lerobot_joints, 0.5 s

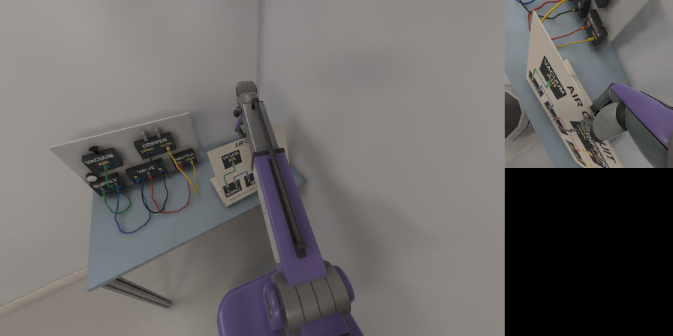R joints 8 108 183 1 -105 -40, 653 -89 268, -46 -31 -83, 70 44 -56, 0, tips 16 43 121, 19 57 121, 3 51 123, -12 49 119, -28 51 106. Torso joints 634. Base. Camera 32 141 775, 65 -26 -72, -37 -93 0
{"j1.pos": 8.1, "j2.pos": 107.9, "j3.pos": 182.6, "j4.pos": 1.4, "j5.pos": -105.1, "j6.pos": -40.5, "grip.pos": 0, "thumb_x.pos": 15.9, "thumb_y.pos": 42.7, "thumb_z.pos": 121.3, "index_x.pos": 19.4, "index_y.pos": 56.5, "index_z.pos": 121.4, "middle_x.pos": 3.3, "middle_y.pos": 51.2, "middle_z.pos": 122.8, "ring_x.pos": -12.5, "ring_y.pos": 49.0, "ring_z.pos": 119.1, "little_x.pos": -27.8, "little_y.pos": 51.1, "little_z.pos": 106.4, "t1.pos": 634.0, "forward.pos": 0.0, "left.pos": 0.0, "turn_left.pos": 0.0}

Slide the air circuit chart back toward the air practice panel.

{"j1.pos": 3.9, "j2.pos": 108.0, "j3.pos": 154.6, "j4.pos": -4.4, "j5.pos": -112.3, "j6.pos": -28.6, "grip.pos": 0, "thumb_x.pos": 19.0, "thumb_y.pos": 78.6, "thumb_z.pos": 97.3, "index_x.pos": 19.3, "index_y.pos": 34.5, "index_z.pos": 112.5, "middle_x.pos": 5.2, "middle_y.pos": 38.0, "middle_z.pos": 115.9, "ring_x.pos": -12.4, "ring_y.pos": 49.6, "ring_z.pos": 118.9, "little_x.pos": -27.7, "little_y.pos": 51.0, "little_z.pos": 106.6, "t1.pos": 634.1, "forward.pos": 0.0, "left.pos": 0.1, "turn_left.pos": 0.0}
